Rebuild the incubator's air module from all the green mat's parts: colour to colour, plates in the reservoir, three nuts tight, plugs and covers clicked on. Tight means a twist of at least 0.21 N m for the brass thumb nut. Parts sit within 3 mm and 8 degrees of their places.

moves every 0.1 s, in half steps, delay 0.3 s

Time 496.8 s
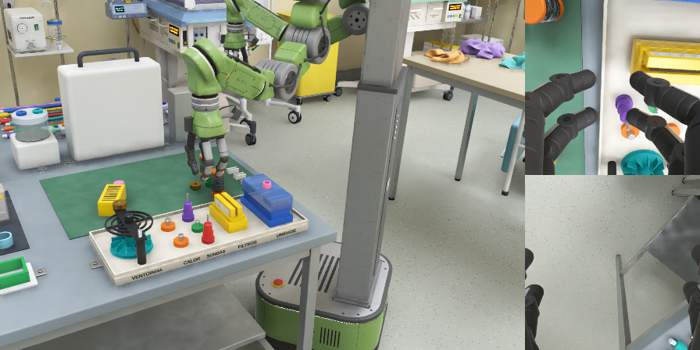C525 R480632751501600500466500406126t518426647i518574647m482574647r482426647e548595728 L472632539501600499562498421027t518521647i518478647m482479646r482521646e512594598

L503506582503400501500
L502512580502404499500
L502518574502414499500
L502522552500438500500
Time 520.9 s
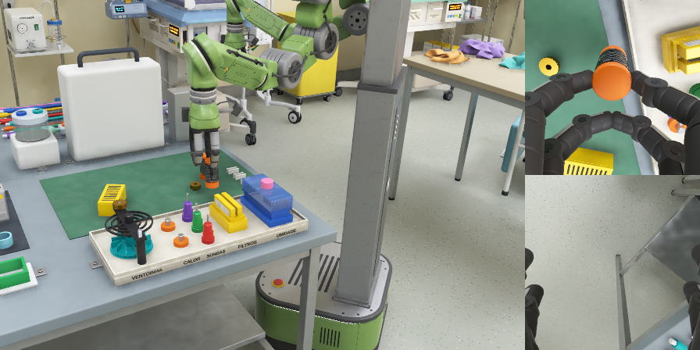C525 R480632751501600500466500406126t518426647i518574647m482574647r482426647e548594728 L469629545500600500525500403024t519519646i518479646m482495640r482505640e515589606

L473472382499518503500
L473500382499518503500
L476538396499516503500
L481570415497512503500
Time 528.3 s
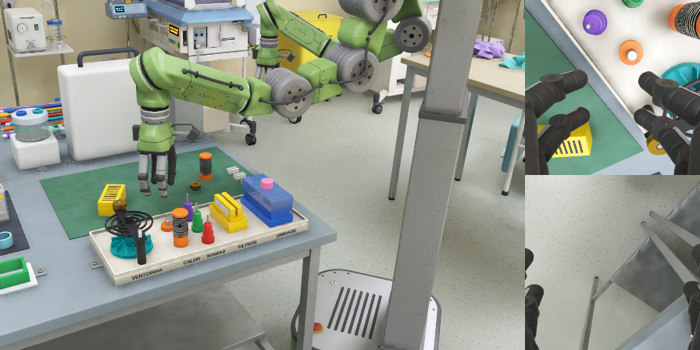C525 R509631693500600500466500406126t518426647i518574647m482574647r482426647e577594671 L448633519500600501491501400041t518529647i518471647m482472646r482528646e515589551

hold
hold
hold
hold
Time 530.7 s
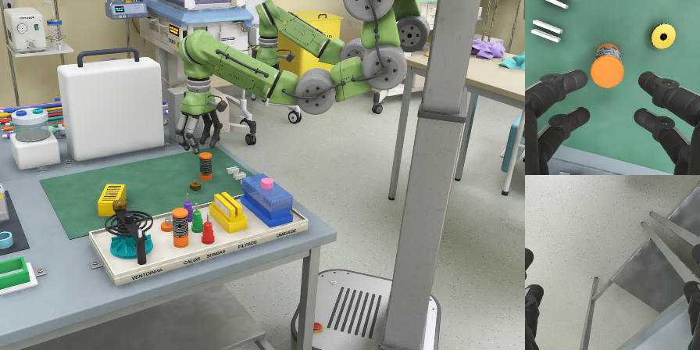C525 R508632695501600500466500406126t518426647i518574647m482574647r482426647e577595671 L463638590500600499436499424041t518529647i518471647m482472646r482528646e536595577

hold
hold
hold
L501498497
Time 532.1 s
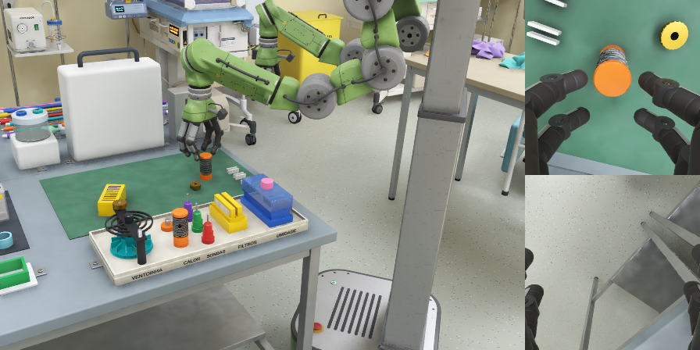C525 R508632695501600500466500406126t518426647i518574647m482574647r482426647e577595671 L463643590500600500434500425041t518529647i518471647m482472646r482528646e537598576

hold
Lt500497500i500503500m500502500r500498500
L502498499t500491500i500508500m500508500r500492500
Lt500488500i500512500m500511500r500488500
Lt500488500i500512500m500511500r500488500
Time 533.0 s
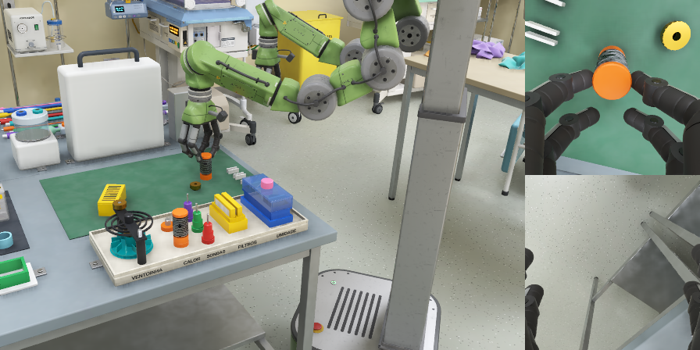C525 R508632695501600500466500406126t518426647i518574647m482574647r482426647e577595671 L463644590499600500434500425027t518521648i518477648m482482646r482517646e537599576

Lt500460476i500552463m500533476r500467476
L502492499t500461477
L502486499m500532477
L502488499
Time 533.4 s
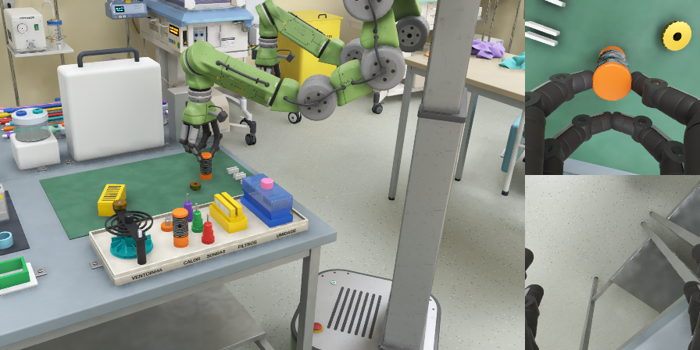C525 R508632695501600500466500406126t518426647i518574647m482574647r482426647e577595671 L463644590500600500434500425024t518519646i518479646m482495639r482505639e537599576

hold
hold
L499486485500496500500
L496472467500494500500
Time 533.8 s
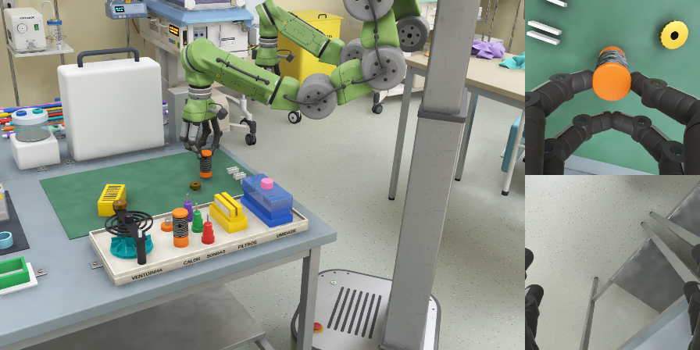C525 R508632695501600500466500406126t518426647i518574647m482574647r482426647e577595671 L463642590499600500434500425024t518519646i518479646m482495640r482505640e537598576

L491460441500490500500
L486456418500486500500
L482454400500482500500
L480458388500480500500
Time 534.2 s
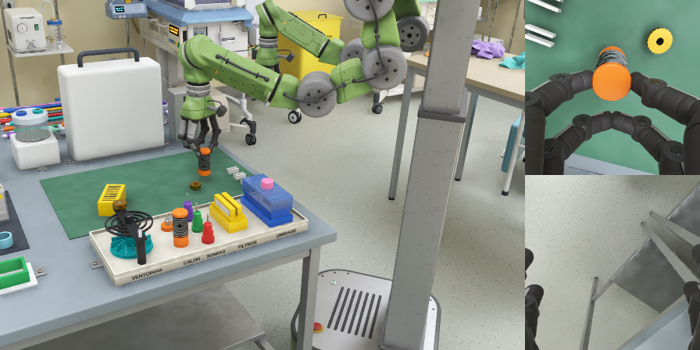C525 R508632695501600500466500406126t518426647i518574647m482574647r482426647e577595671 L462639585500600500437500423024t518519646i518479646m482495640r482505640e537597576

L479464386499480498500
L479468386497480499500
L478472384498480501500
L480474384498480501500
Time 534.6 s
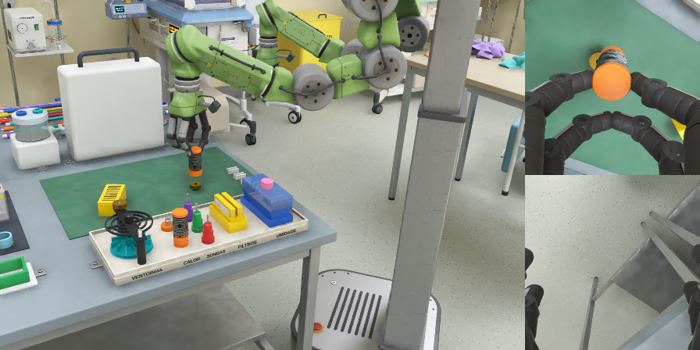C525 R508632694501600500466500406126t518426647i518574647m482574647r482426647e577595671 L458630563500600501448501415024t518519646i518479646m482495640r482505640e532591570

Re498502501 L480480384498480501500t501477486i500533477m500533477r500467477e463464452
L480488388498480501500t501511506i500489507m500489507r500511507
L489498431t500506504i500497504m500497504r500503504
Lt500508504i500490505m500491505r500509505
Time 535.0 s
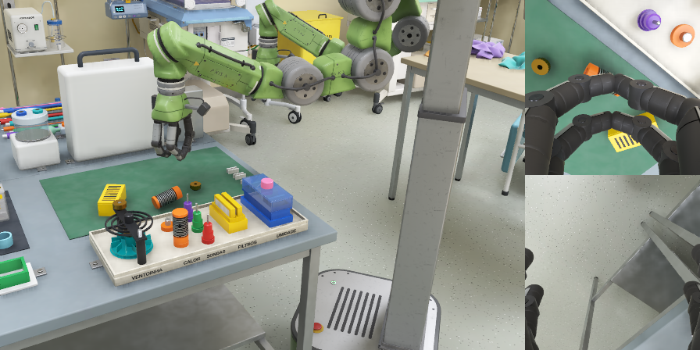C525 R508632694501600500466500406126t518426647i518574647m482574647r482426647e577595671 L453624537500600501462501408000t518505641i518496640m482495640r482505640e524585561

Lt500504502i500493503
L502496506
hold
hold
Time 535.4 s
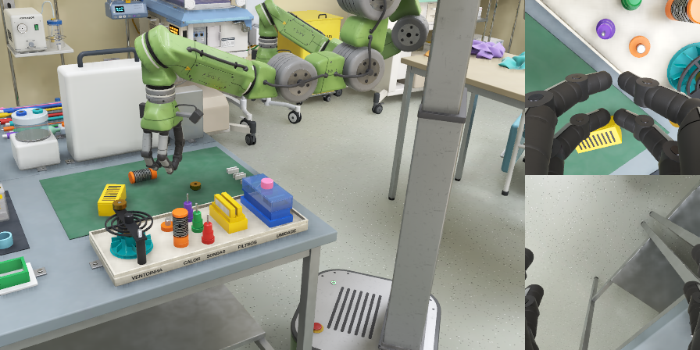C525 R508632694501600500466500406126t518426647i518574647m482574647r482426647e577595671 L450624525500600501468501405006t518512646i518490645m482490645r482511645e519580554

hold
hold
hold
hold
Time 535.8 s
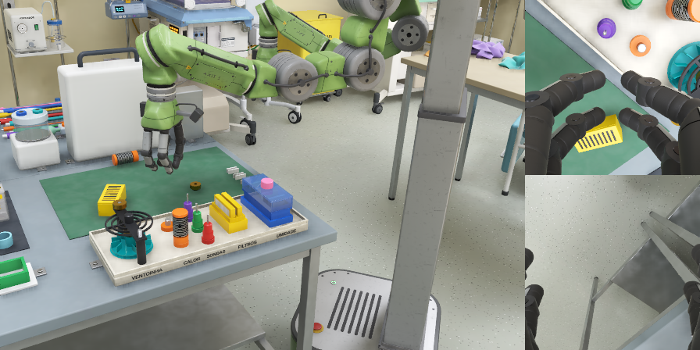C525 R508632694501600500466500406126t518426647i518574647m482574647r482426647e577595671 L450623525500600500468500405012t519514647i518486647m482486647r482514647e519581554

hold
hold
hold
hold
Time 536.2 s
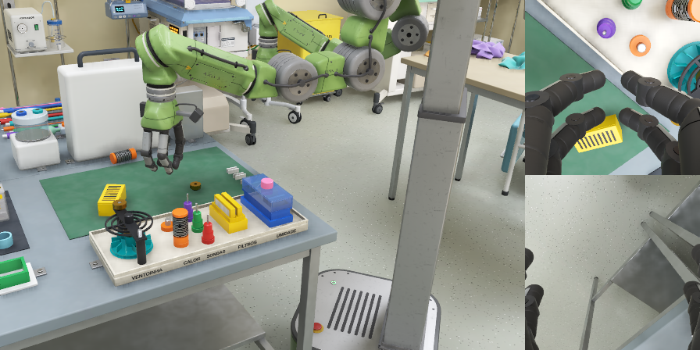C525 R508632694501600500466500406126t518426647i518574647m482574647r482426647e577595671 L450623525500600500468500405012t519514647i518486647m482486647r482514647e519581554

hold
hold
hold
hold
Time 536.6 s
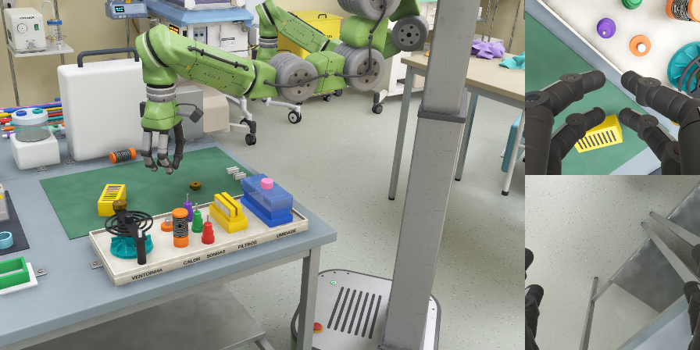C525 R508632694501600500466500406126t518426647i518574647m482574647r482426647e577595671 L450623525500600500468500405012t519514647i518486647m482486647r482514647e519581554

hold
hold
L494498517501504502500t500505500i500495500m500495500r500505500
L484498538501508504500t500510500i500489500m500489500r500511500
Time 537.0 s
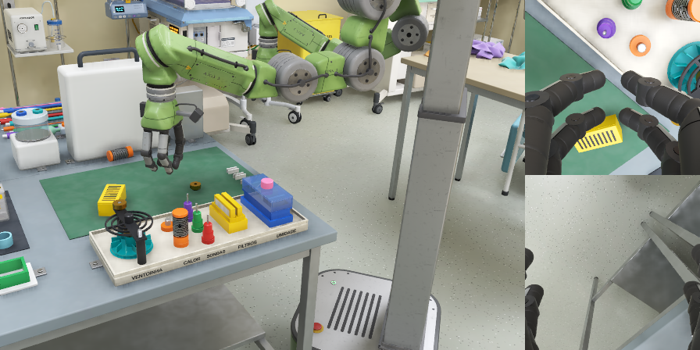C525 R508632694501600500466500406126t518426647i518574647m482574647r482426647e577595671 L450623525500600500468500405012t519514647i518486647m482486647r482514647e519581554

L472498562503514503500t500515500i500484500m500484500r500516500
L460500583504518505500t500517500i500482500m500482500r500518500
L454500594505520507500t500518500i500481500m500481500r500519500
L454500596505520507500t500518500i500481500m500481500r500519500
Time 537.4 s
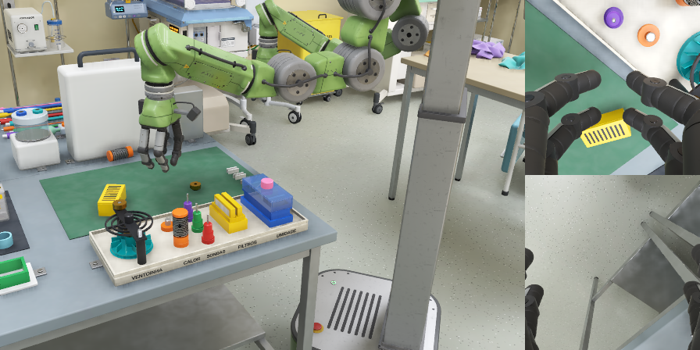C525 R508632694501600500466500406126t518426647i518574647m482574647r482426647e577595671 L447624530499600501464501407025t518521647i518480647m482480647r482520647e518581555

L454502596505522507500t500515500i500484500m500484500r500516500
L453504598505522509500
L453504597505520509500
L453506597507520508500
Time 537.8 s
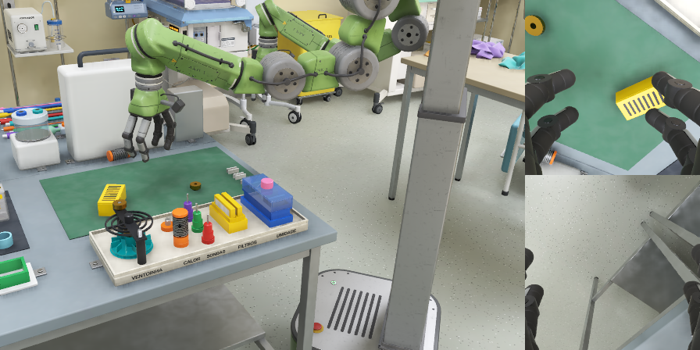C525 R508632694501600500466500406126t518426647i518574647m482574647r482426647e577595671 L437624551495600505450502413068t518543647i518458647m482458647r482542647e514582562

L453508597507522508500
L453510597505522509500
L453514597505522509500
L454516594505520509500
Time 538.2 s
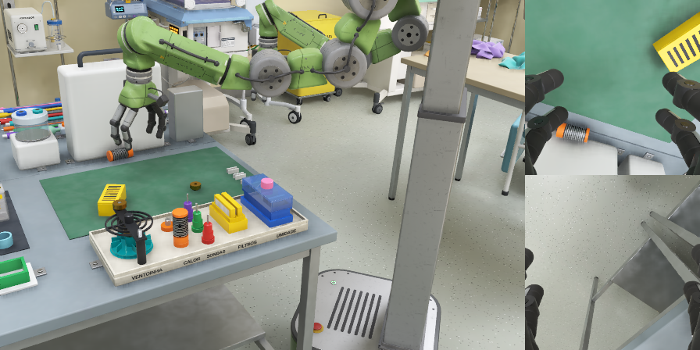C525 R508632694501600500466500406126t518426647i518574647m482574647r482426647e577595671 L426626573492599510437502423082t519549647i518451647m482451647r482549647e507583569

L455518591505520509500
L459518584505518509500
L467514566505514507500
L478508544504510505500
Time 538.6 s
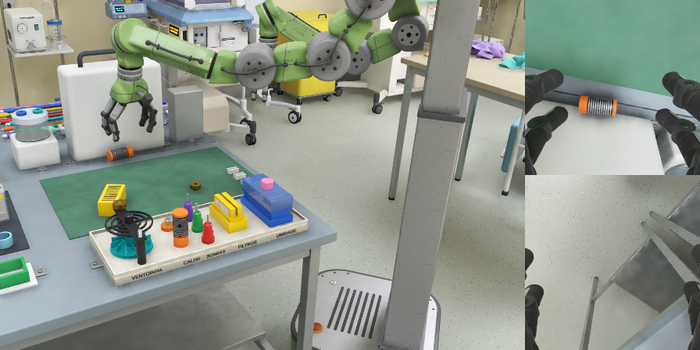C525 R508632694501600500466500406126t518426647i518574647m482574647r482426647e577595671 L415630594489598515425501434082t519549647i518451647m482451647r482549647e499581577

L491504521
L499500503501502502500
hold
hold
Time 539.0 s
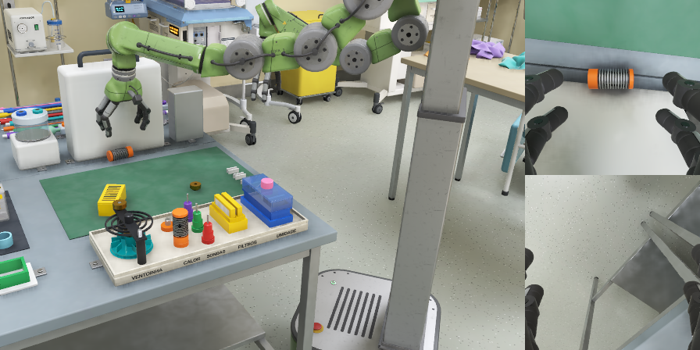C525 R508632695501600500466500406126t518426647i518574647m482574647r482426647e577595671 L409633607488598518419501442082t519549647i518451647m482451647r482549647e493577583

hold
R503510501e496510501 L502508499e498506501
R503526501e496528501 L503526501e498522501
R502540499e498540501 L503540501e500536500
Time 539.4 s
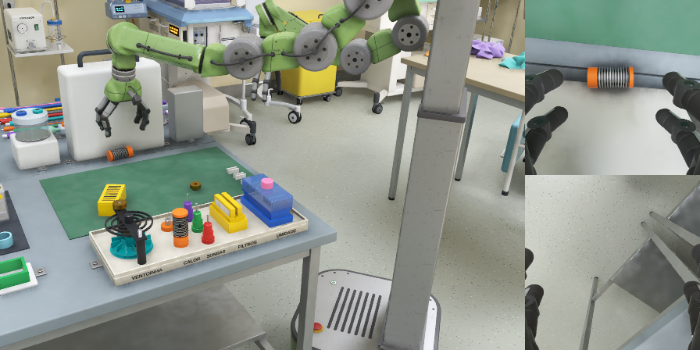C525 R508632694501600500466500406126t518426647i518574647m482574647r482426647e577595671 L409633607487597519418500442082t519549647i518451647m482451647r482549647e493576583

R500544500e498544501 L502544499e500540500
R500542500e496542501 L502540499e498540501
R502530499e496536501 L504530499e498536501
R504514499 L502514499e498520501
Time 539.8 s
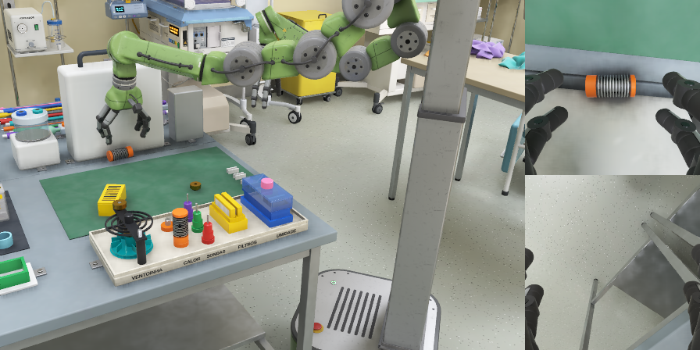C525 R508639694501600500466500406126t518426647i518574647m482574647r482426647e577600671 L409640607487597519418500442082t519549647i518451647m482451647r482549647e493581583

Le498504501
hold
R503500501
hold
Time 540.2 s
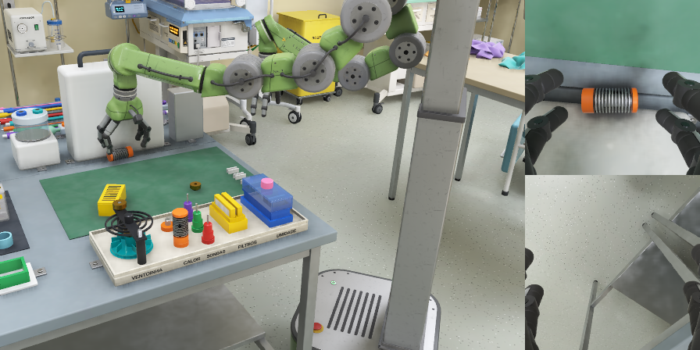C525 R508644694500600500466500406126t518426647i518574647m482574647r482426647e577608671 L408645607487597519418500442082t519549647i518451647m482451647r482549647e493589583

hold
L500504506
L496508512500498500500
L495512515
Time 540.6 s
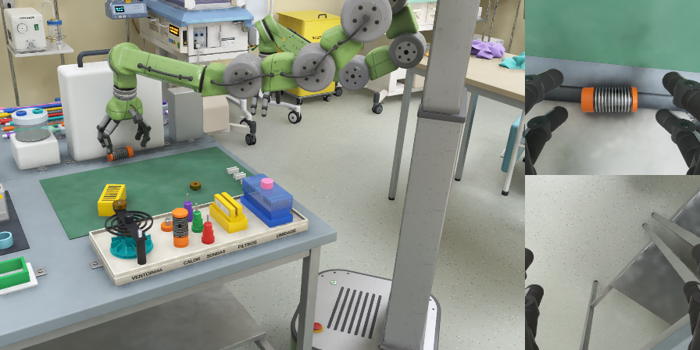C525 R508644695501600500466500406126t518426647i518574647m482574647r482426647e577608671 L408645607487597519418500442082t519549647i518451647m482451647r482549647e493589583

L495516517
L495518515501498502500
L496520512
L498522507
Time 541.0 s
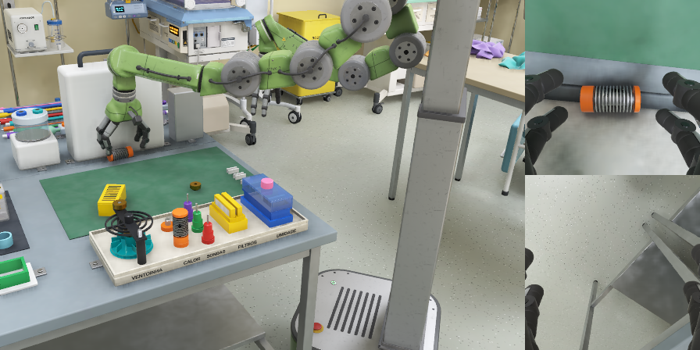C525 R508644695501600500466500406126t518426647i518574647m482574647r482426647e577608671 L407648610487597518419501442082t519549647i518451647m482451647r482549647e492588584

L500522504
L501522502
L501520502
L503512501
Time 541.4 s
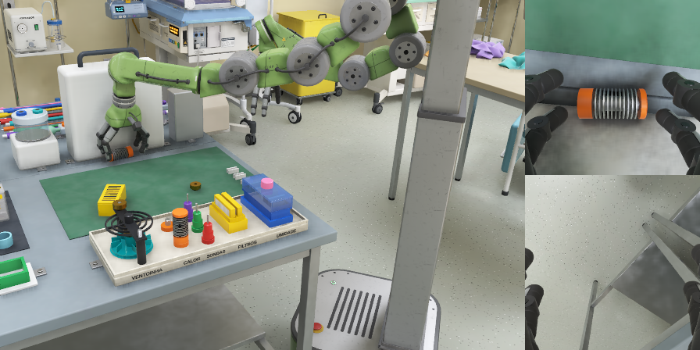C525 R508644695501600500466500406126t518426647i518574647m482574647r482426647e577608671 L406653612487597519419500441082t519549647i518451647m482451647r482549647e490587586

L502502499
hold
hold
L504498499t500495500i500504500m500504500r500496500
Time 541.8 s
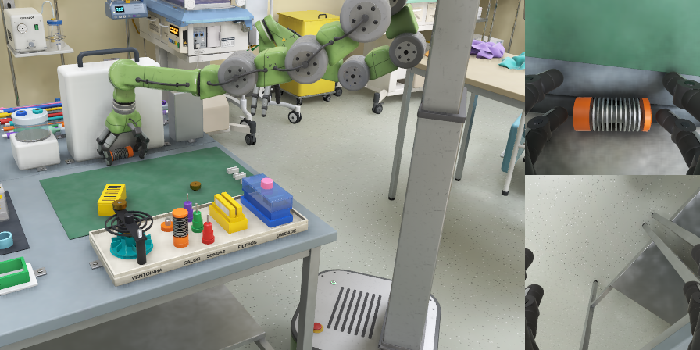C525 R508644695501600500466500406126t518426647i518574647m482574647r482426647e577608671 L406657613487597519419500441082t519549647i518451647m482451647r482549647e490588586

Lt500489500i500509500m500510500r500490500
L502496499t500487500i500511500m500512500r500489500
Li500511500m500512500r500488500
Lt500490500i500512500m500511500r500489500
Lt500500499i500502499m500504499r500496499
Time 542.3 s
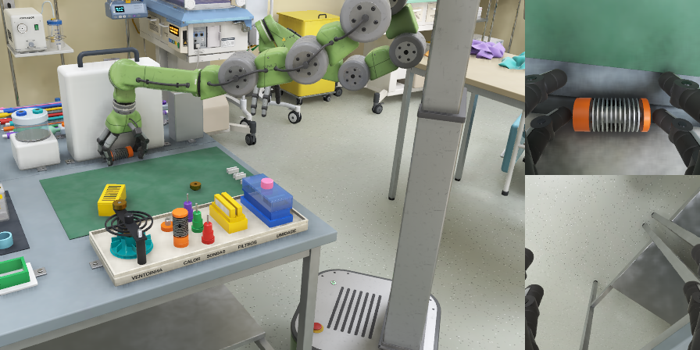C525 R508644695501600500466500406126t518426647i518574647m482574647r482426647e577608671 L406657612486597518419500441071t518543647i518456647m482456647r482544647e490588586

Lt500497499i500506498m500511498r500489498
Lt500493498i500511497m500518496r500482496
Lt500489498i500515497m500522496r500478496
Lt500488497i500516496m500524495r500476495
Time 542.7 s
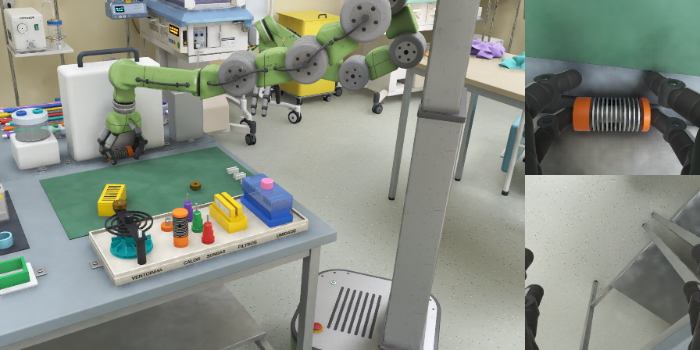C525 R508644695501600500466500406126t518426647i518574647m482574647r482426647e577608671 L406656613487597518419500441053t518535646i518466647m482460647r482540647e490588586

Lt500491498r500476495
Lt500495499i500506498
Lt500509504i500487505m500507501r500492501
Lt500510504i500485505m500508501r500491501
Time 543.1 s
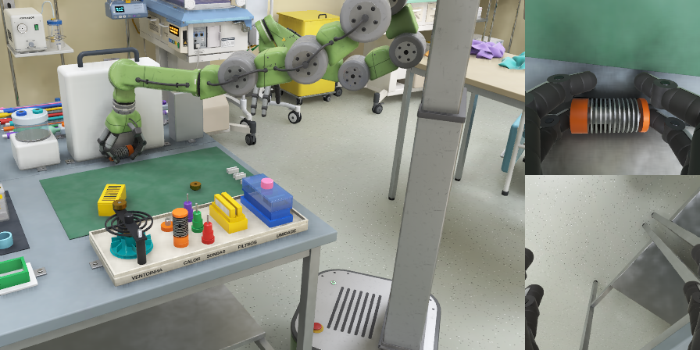C525 R508644695501600500466500406126t518426647i518574647m482574647r482426647e577608671 L406657613487597519419500441026t518523644i518481643m482463646r482537646e490588586

Lm500509500r500489500
Lt500503500m500511500r500487499
Lm500512499r500486498
Lm500514499r500485498
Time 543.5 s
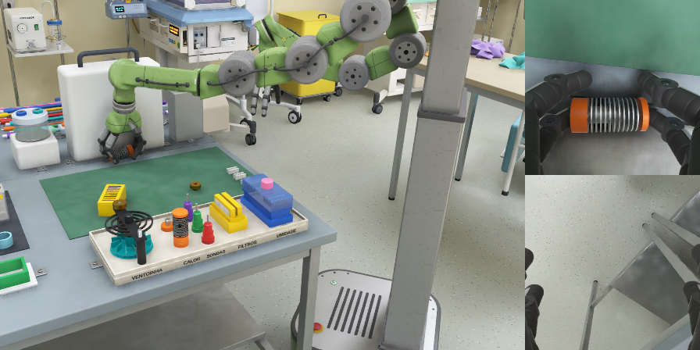C525 R508644695501600500466500406126t518426647i518574647m482574647r482426647e577608671 L405656613486597519419500441040t518529647i518473646m482463647r482538648e490588586

L508484493m500515498r500484497
L513466484497498499500m500516498r500482497
L527452471494486496500m500517497r500481496
L546444457493470492500m500518497r500480496
L552454455492456490500m500519497r500478496
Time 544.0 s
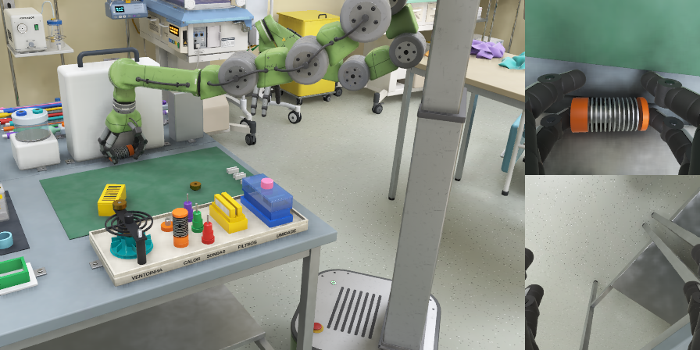C525 R508645695501600500466500406126t518426647i518574647m482574647r482426647e577608671 L406655612486597518419500441045t518531646i518470647m482463648r482538648e490588586

L547470461494444489500m500520496r500477495
L537486473497434491500m500521496r500476495
L527496486499428492500m500522495r500475494
L523500492501426491500m500523495r500474494
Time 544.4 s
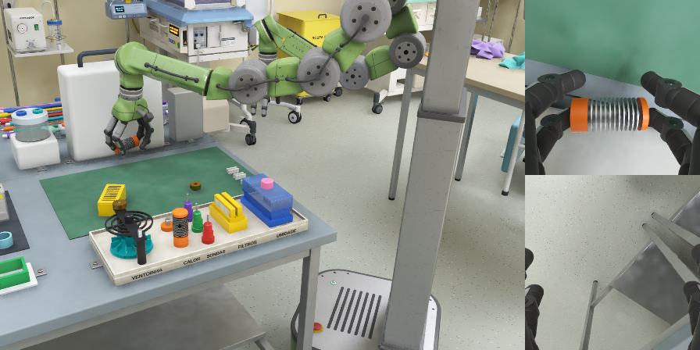C525 R508644695501600500466500406126t518426647i518574647m482574647r482426647e577608671 L414645604487599511433500426045t518531646i518470647m482463647r482537648e497593583

L521498494501424491500m500525494r500473493
L522498496502426493500r500472493
L521498499502426495500m500526494r500471492
L519500499502426493500m500527493r500470491
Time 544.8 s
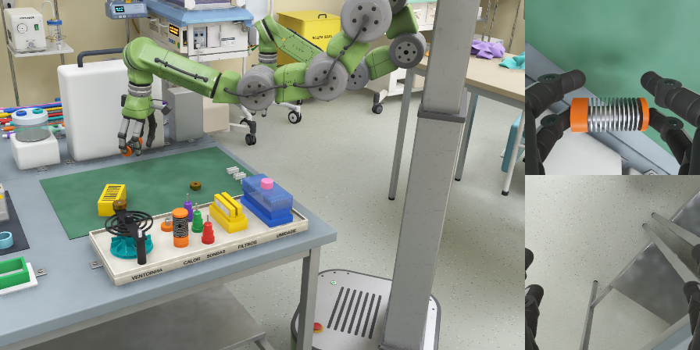C525 R508644695501600500466500406126t518426647i518574647m482574647r482426647e577608671 L420644599490599504480502402045t518531646i518470647m482463647r482537647e501596583

L517500500502426493500m500528493r500468491
L515500499502426493500m500530492
L514500497502426493500m500531492r500467490
L515502494502426495500m500532491r500466490
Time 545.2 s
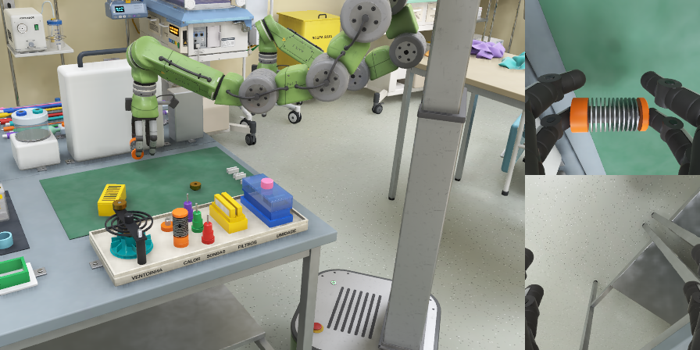C525 R508644695501600500466500406126t518426647i518574647m482574647r482426647e577608671 L424644599493600501536503407045t518531646i518470647m482463647r482537647e502598584

L515504494500428496500m500533490r500465489
L513514489500428496500m500534490r500464488
L509526484502428499500m500535489r500463488
L506530481500438500500m500536489r500462487
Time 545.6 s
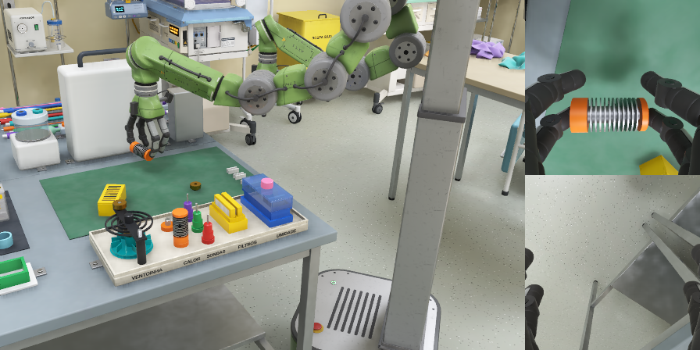C525 R508644695501600500466500406126t518426647i518574647m482574647r482426647e577608671 L427644598498600500581501441045t518531646i518470647m482463647r482537647e502599584

L503526484500456500500m500537488r500461487
L501514491500476500500r500461486
L501504497500490500500m500539487r500460486
Lm500539486r500459485
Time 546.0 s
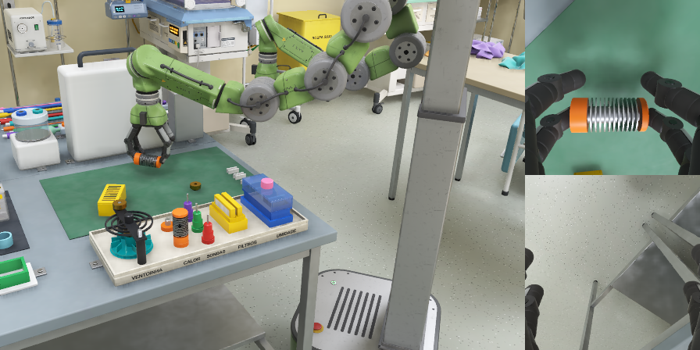C525 R508644695501600500466500406126t518426647i518574647m482574647r482426647e577608671 L429650595500600500599500490045t518531646i518470647m482463647r482536647e503603582

Lm500540486r500458485
Lm500541485
L502504499500502496500m500542485
L500512500500500489500
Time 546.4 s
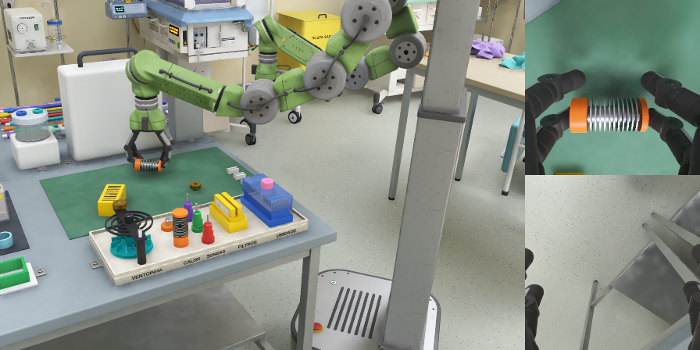C525 R508644695501600500466500406126t518426647i518574647m482574647r482426647e577608671 L429652594501600500600499501045t518531646i518470647m482463647r482536647e503604581

L500512500499500492500m500543485
L502508499
L504506500
L504502500500500500500
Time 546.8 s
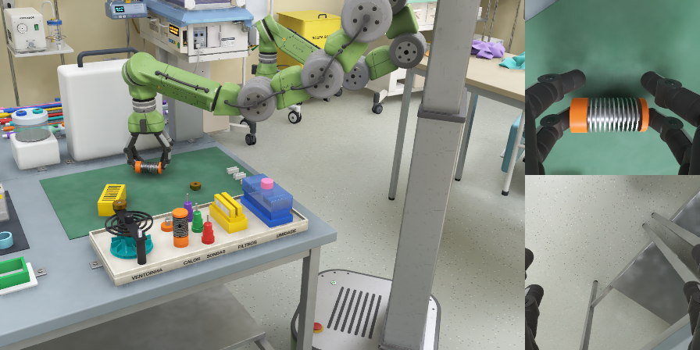C525 R508644695501600500466500406126t518426647i518574647m482574647r482426647e577608671 L429654594505600500600495501045t518531646i518470647m482463647r482536647e501603582

L502500499
hold
hold
Lt500503500i500496500m500540486r500460486
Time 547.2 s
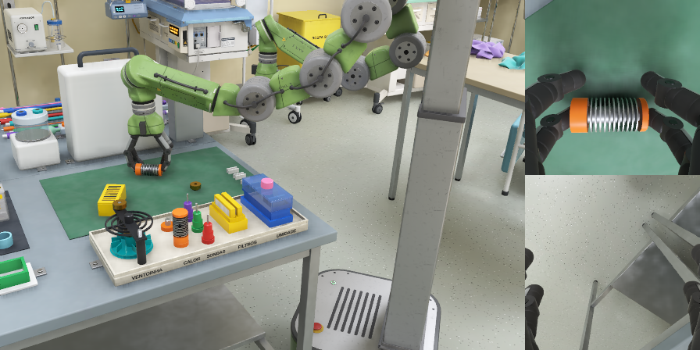C525 R508644695501600500466500406126t518426647i518574647m482574647r482426647e577608671 L429655594506600499600494501045t518531646i518470647m482463647r482536647e501602582

Lt500509500i500491500m500535488r500465488
Lt500514500i500486500m500529491r500471491
Lt500514500i500485500m500525493r500475493
Lm500522494r500477494
Lm500520495r500479495
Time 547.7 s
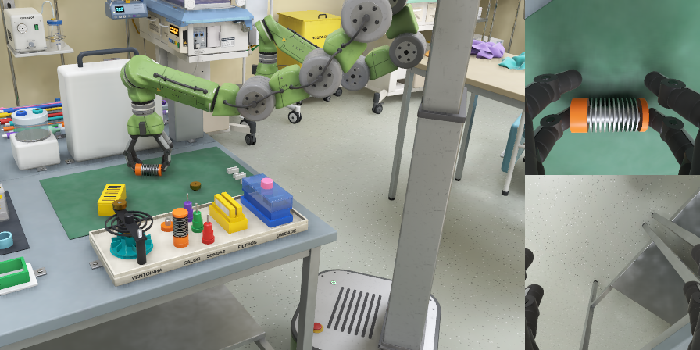C525 R508644695501600500466500406126t518426647i518574647m482574647r482426647e577608671 L429655594506600499600494501055t518536646i518465647m482464647r482537647e500602582

Li500498500m500518495r500481496
Lm500516496r500483496
Lm500514497r500485497
Lm500512498r500487498
Lm500510498r500489498
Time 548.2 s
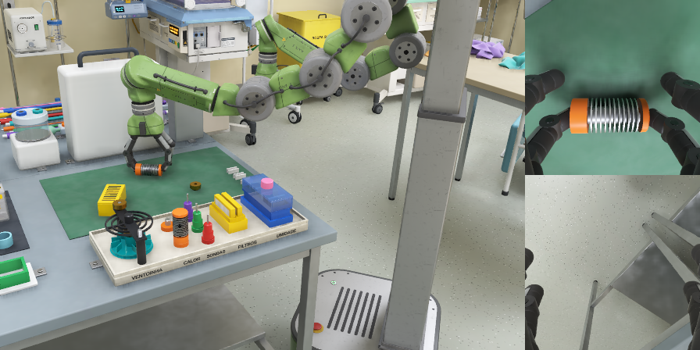C525 R508644695501600500466500406126t518426647i518574647m482574647r482426647e577608671 L429655594506600499600494501079t518547646i518452647m482463646r482537646e500602582

Lm500508499r500491499
Lm500506499r500493499
Lm500504500r500495500
Lm500502500r500497500
Lm500500501r500499500
Lm500498501r500501500
Lm500496501r500502500
Lm500495500r500504500
Lm500494500r500506500
Lm500494500r500507500
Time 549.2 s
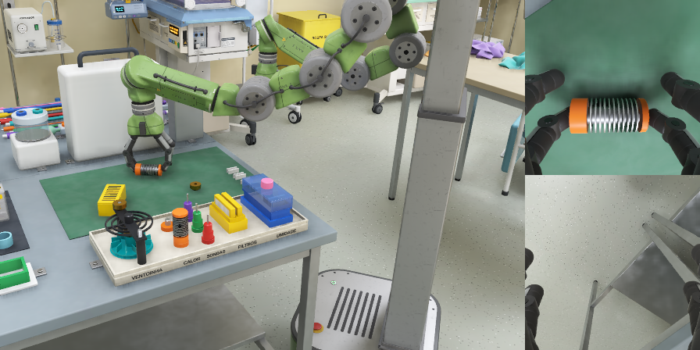C525 R508644695501600500466500406126t518426647i518574647m482574647r482426647e577608671 L429655594506600499600494501079t518547646i518452647m482461647r482539646e501602582

Lm500495500r500506500
hold
hold
hold
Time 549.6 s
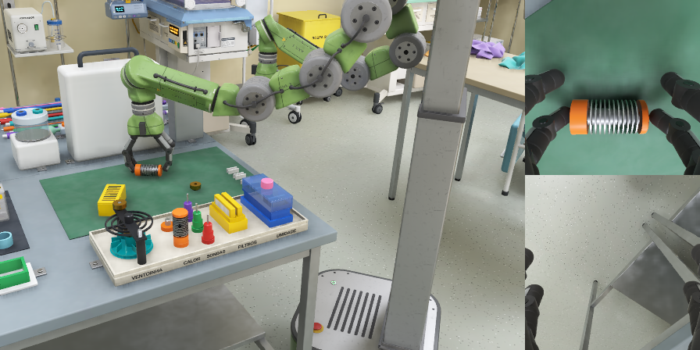C525 R508644695501600500466500406126t518426647i518574647m482574647r482426647e577608671 L429655594506600499600494501079t518548646i518452647m482455647r482544646e501602582

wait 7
L500474500t500495500i500504500m500504500r500495500
L498452501500504500500t500489500i500510500m500510500r500489500
L500446496495520504500t500488500i500512500m500512500r500488500
L505452492490538508500t500488500i500512500m500512500r500488500
